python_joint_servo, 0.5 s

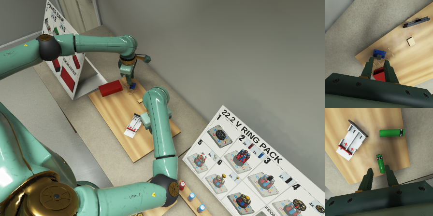R joints 54 27 -50 97 105 -138 33, 483 -162 69, 1 0 -100, 94 -35 1, 33. L joints 86 8 -93 45 114 -96 5, 609 112 65, 0 1 -100, -88 -48 -1, 29. Torso joints 356. Base. Camera 140 -449 878, 45 34 -83, 64 -76 3
right.servo_j([0.938, 0.465, -0.873, 1.685, 1.836, -2.409, 0.578])
right.gripper.move(0.033)
left.servo_j([1.494, 0.146, -1.617, 0.785, 1.988, -1.673, 0.093])
left.gripper.move(0.029)
torso.move(0.356)
base.move(0.000, 0.000, 0.000)

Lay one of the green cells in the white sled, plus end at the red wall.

right.servo_j([0.917, 0.456, -0.847, 1.654, 1.793, -2.383, 0.528])
left.servo_j([1.493, 0.147, -1.618, 0.789, 1.987, -1.672, 0.094])
